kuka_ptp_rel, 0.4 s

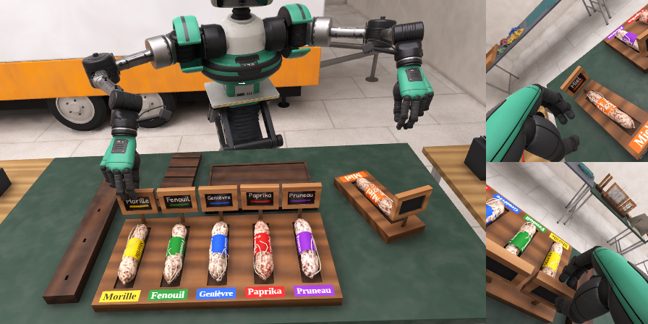R joints 83 75 -73 96 58 -61 45, 585 -437 962, 7 -4 -100, 95 -31 8, 22, tips 15 28 124, 23 64 126, 6 65 125, -10 41 61, -22 40 56. L joints 98 55 -75 84 80 -68 15, 630 268 1049, 1 0 -100, -96 27 -1, 23, tips 15 -28 124, 24 -66 125, 6 -66 125, -10 -40 66, -22 -39 60. Torso joints 235. Base. Camera 1283 -312 1485, -80 18 -57, 26 96 -5

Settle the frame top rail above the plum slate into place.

R: PTP_REL {A1 0.74, A2 -0.05, A3 0.62, A4 0.00, A5 0.62, A6 -1.16, A7 -0.68}
R: GRIP(21.1)
R: SET_index({index_x 0.1, index_y 1.1, index_z 0.3})
R: SET_ring({ring_x 0.1, ring_y 0.1, ring_z 4.0})
R: SET_little({little_x 0.4, little_y 0.0, little_z 2.6})
L: PTP_REL {A1 0.00, A2 0.05, A3 0.01, A4 0.05, A5 0.01, A6 0.00, A7 0.00}
L: GRIP(23.3)
